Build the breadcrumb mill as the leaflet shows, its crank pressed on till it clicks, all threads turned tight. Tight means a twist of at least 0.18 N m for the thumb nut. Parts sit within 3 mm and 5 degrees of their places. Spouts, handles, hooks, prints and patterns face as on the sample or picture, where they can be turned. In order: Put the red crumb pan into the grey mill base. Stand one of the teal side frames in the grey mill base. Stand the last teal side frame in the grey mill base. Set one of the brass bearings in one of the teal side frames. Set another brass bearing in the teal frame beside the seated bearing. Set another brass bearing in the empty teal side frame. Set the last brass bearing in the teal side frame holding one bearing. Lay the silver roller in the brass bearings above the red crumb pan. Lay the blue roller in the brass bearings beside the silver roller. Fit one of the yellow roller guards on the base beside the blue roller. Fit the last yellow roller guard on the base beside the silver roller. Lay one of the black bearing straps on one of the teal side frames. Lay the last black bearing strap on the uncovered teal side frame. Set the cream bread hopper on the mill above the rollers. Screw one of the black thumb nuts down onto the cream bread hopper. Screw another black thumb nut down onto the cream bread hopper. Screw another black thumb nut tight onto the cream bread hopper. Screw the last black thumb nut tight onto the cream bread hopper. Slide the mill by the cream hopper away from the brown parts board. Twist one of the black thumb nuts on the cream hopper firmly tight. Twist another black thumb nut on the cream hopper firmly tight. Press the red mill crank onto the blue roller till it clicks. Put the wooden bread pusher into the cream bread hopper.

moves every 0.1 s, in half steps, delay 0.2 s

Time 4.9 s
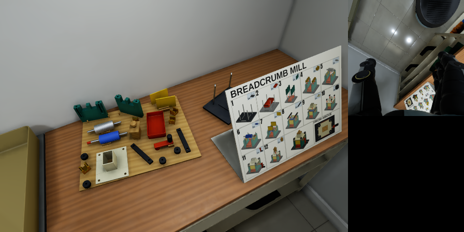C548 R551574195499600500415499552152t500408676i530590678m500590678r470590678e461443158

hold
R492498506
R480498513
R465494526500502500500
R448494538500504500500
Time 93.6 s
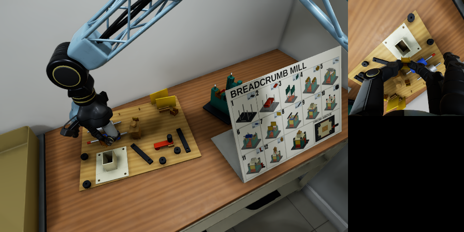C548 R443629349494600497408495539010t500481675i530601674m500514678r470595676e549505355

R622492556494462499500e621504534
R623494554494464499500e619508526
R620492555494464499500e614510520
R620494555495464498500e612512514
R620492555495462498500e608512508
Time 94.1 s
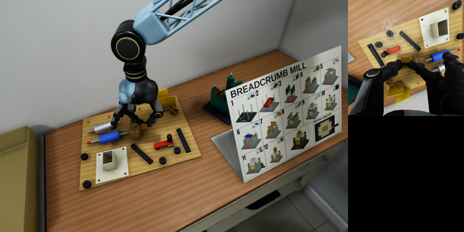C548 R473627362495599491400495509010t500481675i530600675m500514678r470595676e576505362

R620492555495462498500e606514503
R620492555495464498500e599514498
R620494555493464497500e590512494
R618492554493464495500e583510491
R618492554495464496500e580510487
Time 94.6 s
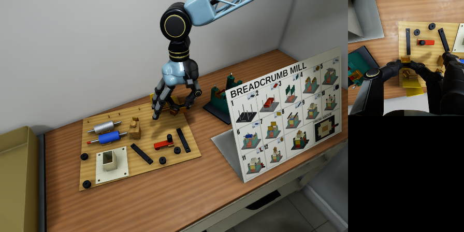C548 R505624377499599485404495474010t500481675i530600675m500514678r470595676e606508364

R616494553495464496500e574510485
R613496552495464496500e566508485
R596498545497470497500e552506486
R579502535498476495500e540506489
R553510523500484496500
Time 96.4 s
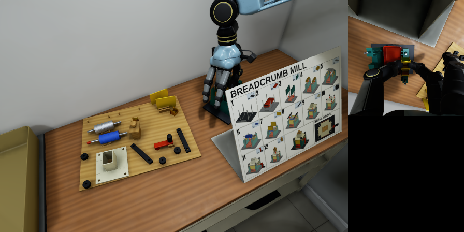C548 R547627395511598482425496434010t500481675i530600675m500514678r470595676e634514359

R498502499496500505500
R498504499
R500506500
R500506500
R500506500
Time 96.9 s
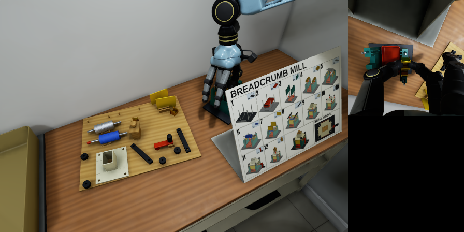C548 R547628395508597479425492435010t500481675i530600675m500514678r470595676e635516359

R497506501
R497504503
R497502501505500504500
R501502498510500511500e535500485
R507504494517500516500
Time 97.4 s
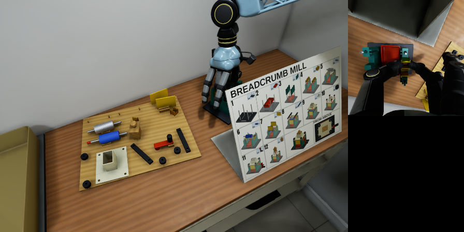C548 R546629396507598480425492435010t500481675i530600675m500514678r470595676e635516360

R510506493519500517500
R505506493517500516500
R502508495511500509500
R501510498
R500510500
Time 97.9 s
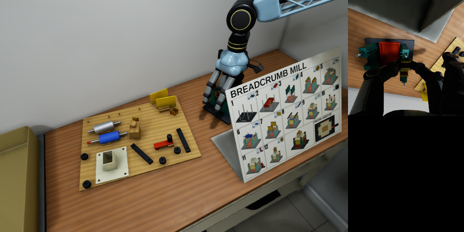C548 R547631395495600493426492433010t500481675i530600675m500514678r470595676e645515355

R500510500e505514504
R500508500e507516503
R500510500499500502500e501510503
R500510500e499504502
R500508500e499504502
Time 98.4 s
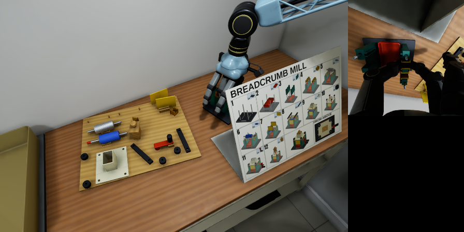C548 R547634395494600494426492433010t500481675i530600675m500514678r470595676e647517355

R500508500e499504502
R500508500e499504502
R500500500
hold
hold
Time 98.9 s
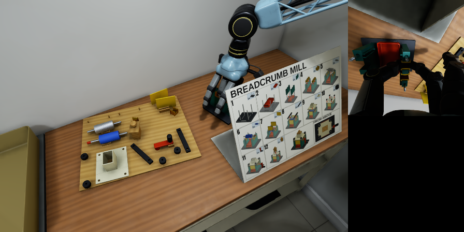C548 R547635395494600494426491433010t500481675i530600675m500514678r470595676e647518355

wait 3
Rt500511496m500483493
Rt500502499m500497499
Rt500499500m500501500
hold
Rt500499500
Rt500499500m500500499
Rt500496500m500503500
Rt500491500i500511493m500510499r500514493
Rt500486500i500515491m500515500r500517491
Rt500490500i500516490m500511500r500517490
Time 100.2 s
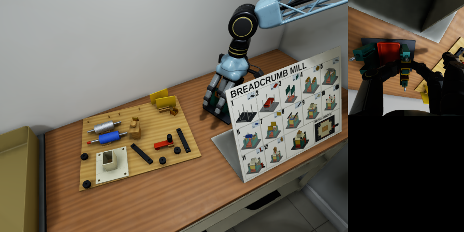C548 R547635395494600494426491433020t500476675i530601674m500519678r470597675e647518355

Rt500496500i500514490m500505500r500516489
Rt500501500r500514489
Ri500506495m500499500r500511492
Ri500505495r500506495
hold
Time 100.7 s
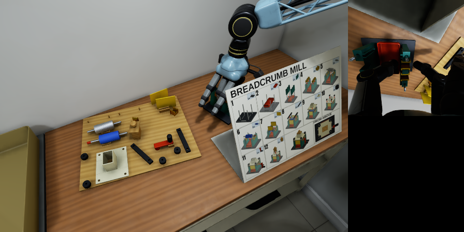C548 R547635395494600494426491433038t500468675i530620661m500529678r470620661e647518355

Ri500503497
R500496500i500505496
R500486500
R498472499i500504496
R494452499i500501499
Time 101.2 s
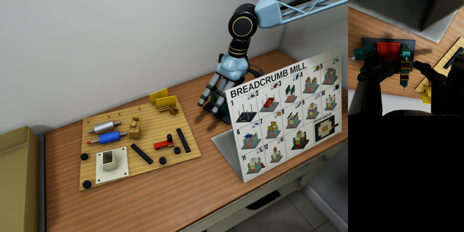C548 R547635395494600494426491433037t500469675i530623659m500529678r470624657e647517355

R485440500501498498500e492472492
R465444500501496498500
R439458504501494498500
R412484507501492498500
R392508507501490498500e410520546
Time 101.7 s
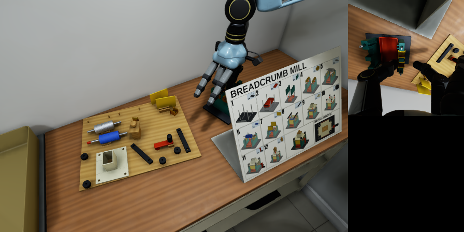C548 R542622395494600495427492432037t500469675i530625657m500529678r470624657e645511353

R383530507503490499500e402536549
R383542507503490499500e397542546
R388546505503490499500e395542539
R397544505503490499500e403540532
R412540505504492500500e418536523
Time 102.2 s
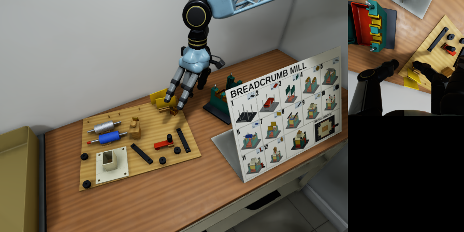C548 R513627397497600495434494426037t500469675i530625657m500529678r470624657e620516364

R432534505504494502500
R455530502502496501500
R475524502502498501500
R490518502
R497510501
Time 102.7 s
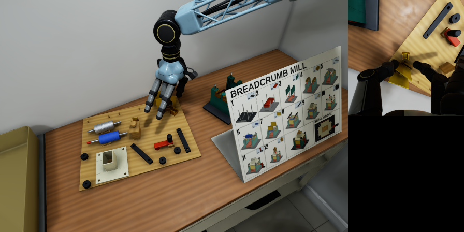C548 R494637398498600496438496422037t500469675i530625657m500529678r470624657e600526370

hold
R501502498
hold
hold
hold
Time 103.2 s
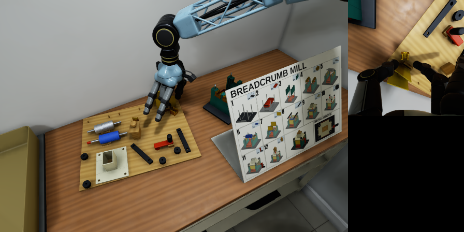C548 R493639398498600497438496421037t500469675i530625657m500529678r470624657e598527371

R500508500500498500500
R500520500
R498538499500498500500e495528507
R498550499e494538508
R500550500
R502540501
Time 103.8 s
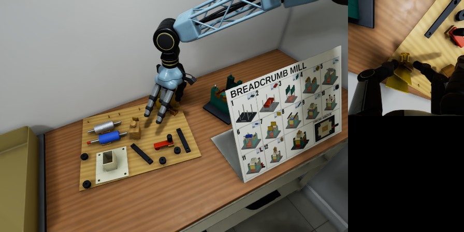C548 R493643398498600497439496421037t500469675i530625657m500529678r470624657e597530371

R500526500
R500516500
R500508500
hold
hold
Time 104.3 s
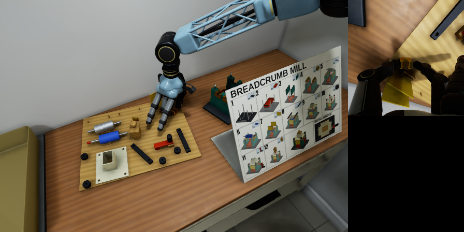C548 R493653398498600497439496421037t500469675i530625657m500529678r470624657e596536373

Rm500499500
Rt500504500m500496500
hold
Rm500496500
Rt500504500m500496500
Rt500504500m500496500
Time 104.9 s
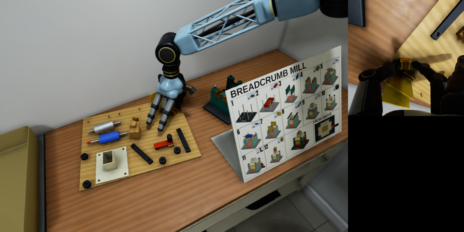C548 R493653398498600497439496421031t500472675i530625657m500526678r470624657e596536373

Rm500496500
Rt500504500m500496500
Rt500504500m500496500
Rt500499500m500499500
Rt500505498i500497503m500489496r500497502
Rt500512495i500493506m500479491r500493506
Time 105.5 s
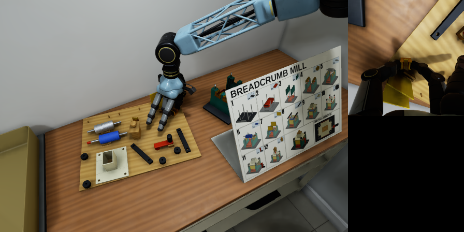C548 R493653398498600497439496421021t500477676i530625657m500521678r470624657e596536373

Rt500518493i500493506m500472487r500493506
R500502500i500492506m500475488r500492506
Rt500513496i500492506m500482493r500492506
Rt500507498i500492506m500490497r500492506
Ri500492505r500492505
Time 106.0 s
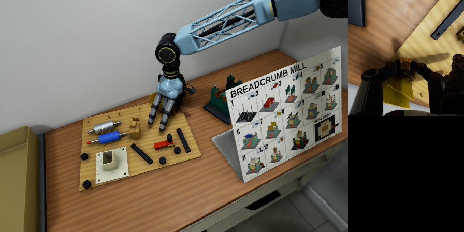C548 R493653398498600497439496421017t500477675i530616664m500518677r470616664e596536373

Rt500508498i500492505m500488496r500492505
Rt500511497i500492505m500484494r500492505
Rt500513495i500492505m500480492r500492505
Rt500515494m500477490r500493504
Rt500517493i500496502m500475488r500496502
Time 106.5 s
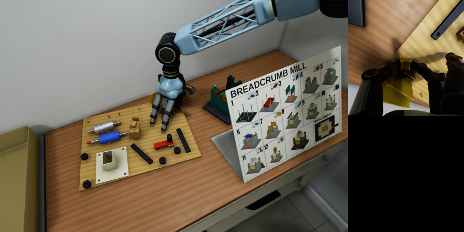C548 R493653398498600497439496421018t500477675i530605672m500519677r470604672e596536373

Rt500511496m500482493r500498501
Rt500507498i500498500m500489496r500498501
Ri500498501
Rt500509497i500497501m500486495
R501500498t500512496i500496501m500481493r500499500
R501490498t500514495i500498501m500478491
R501478498500498500500t500513495i500498501m500481492r500499500
R500464496500492500500t500507498m500489496r500497501e508484497
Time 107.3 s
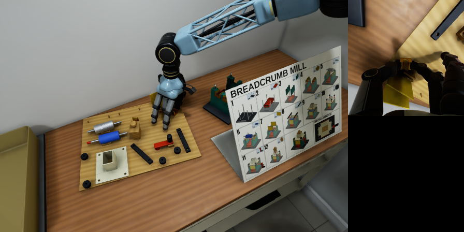C548 R493653398498600497439496421018t500478675i530595676m500519677r470597676e596536373

R499454488500482500500e511480496
R498458479500470500500t500509497m500486495e511482496
R498468469498460499500t500511496m500483493
R496484463498454499500t500513495m500480492
R497498468500454500500t500515494m500477490
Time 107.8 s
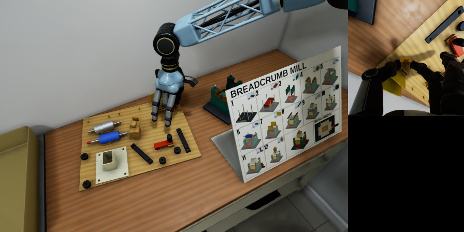C548 R493643395498600496454496411018t500477675i530594677m500519677r470594677e598531372

R497520472500464500500t500517493m500475489e503518503
R498538479500474500500m500474488
R500544489498486499500t500517493
R500538496500494500500
R501528498
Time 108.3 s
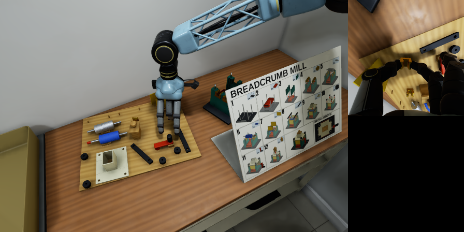C548 R492648387500600496486496401017t500478675i530594677m500518677r470594677e598533372

R500518500
R500508500
hold
hold
hold
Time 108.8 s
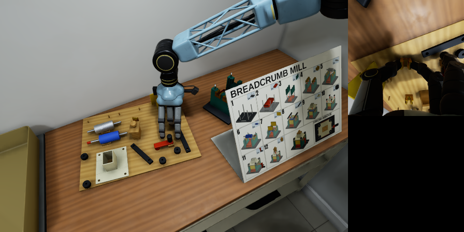C548 R492653387500600496487496401017t500478675i530594677m500518677r470594677e596536373

Rt500509497m500486495
Rt500501500m500499500
Rt500499500m500501500
hold
Rt500499500
Rt500499500m500500499
Rt500495500i500502499m500505500r500502499
Rt500491500i500516491m500509500r500515492
Ri500523487r500520489
Rt500496500i500523485r500522486
Ri500515489m500501500r500516489
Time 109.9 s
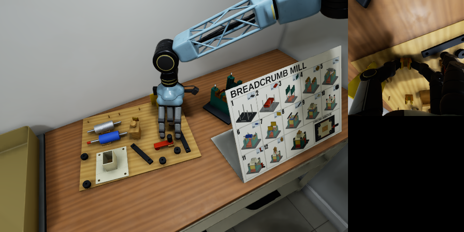C548 R492653387500600496487496401029t500473675i530598675m500524678r470597675e596536373

Rr500511491
Ri500509492r500507494
hold
hold
R500498500
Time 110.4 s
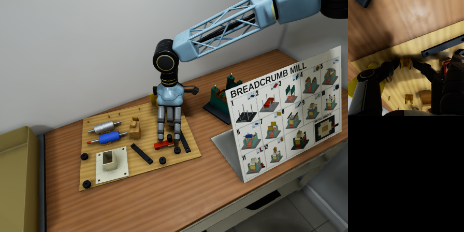C548 R492653387500600496487496401038t500468675i530618663m500529678r470622659e596536373

R500492500i500503497r500501499
R500484500e504498500
R500468500500502500500e510488498
R502450501500508500500e509474495
R500442500500518500500
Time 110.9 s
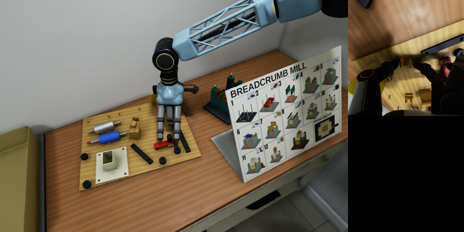C548 R492651387500600496487496401037t500468675i530623659m500529678r470624657e597536373

R500452500498528499500
R500466500498542499500
R500478500500554500500e505474493
R500486500500562500500e504482495
R500494500499564502500e500482496
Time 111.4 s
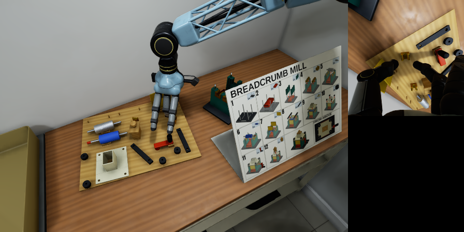C548 R492639387499600496461496408037t500468675i530622659m500529678r470625657e599526370

R499496502500564500500
R500496500500566500500e496476494
R500496500500566500500
R502498501500566500500
R500498500499564502500e494478493
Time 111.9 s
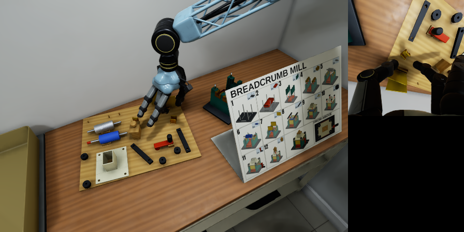C548 R492637387496600498418496442037t500468675i530622659m500529678r470625657e598521369

R500500500499562502500
R502508501500554500500e491488496
R498514499500542500500e487496499
R498522499500530500500e488504501
R502530501500520500500e492510503
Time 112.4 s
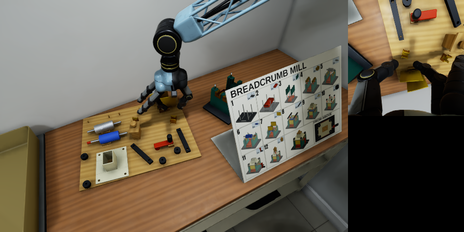C548 R492638388496600500400496501037t500468675i530622659m500529678r470625657e595515367

R501530498500510500500
R501522498
R500512500
hold
hold
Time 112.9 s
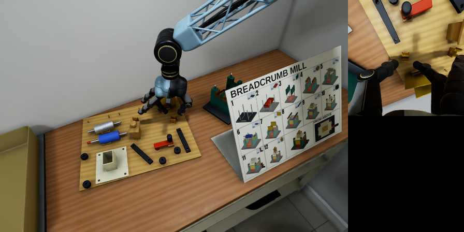C548 R492645387496600501401496514037t500468675i530622659m500529678r470625657e593517368

hold
hold
hold
R498510499500502500500
R497520497
R497530497500502500500
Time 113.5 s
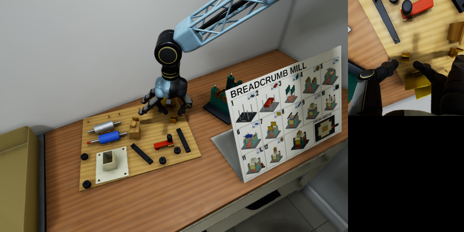C548 R492645388496600501401496514037t500468675i530622659m500529678r470625657e593517368

R498534499e494526508
R500528500e499520506
R500518500
hold
hold
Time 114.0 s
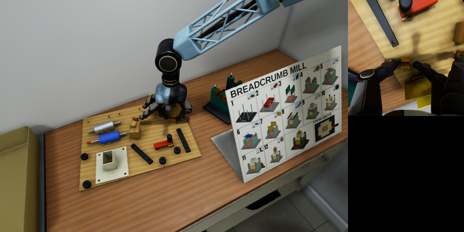C548 R492652387496600500401496515037t500468675i530622659m500529678r470625657e591522370

R500500500
hold
R500500500i500502498
Rt500504500m500496500
hold
R500500500i500503497
Rt500504500m500496500
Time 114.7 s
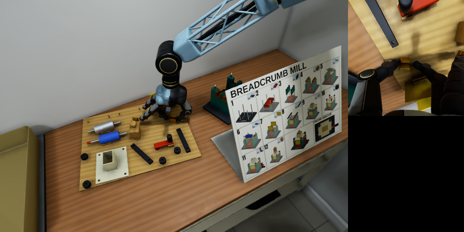C548 R492653387496600501401496515034t500470675i530621660m500527678r470625657e591522370

Rt500504501m500496501
hold
Rt500504500m500496500
Rt500505500m500494500
Rt500506500m500494500
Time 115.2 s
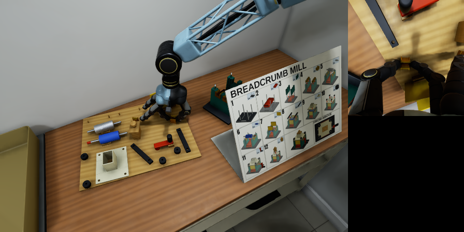C548 R492653387496600501401496515023t500475676i530621660m500522678r470625657e591522370

Rt500505500m500495500
Rt500505500m500494500
Rt500506498i500502498m500489496r500498502
Rt500513494i500499501m500479490r500495505
Rt500519491i500495504m500471484r500493506
R500502500i500493505m500472486r500492506
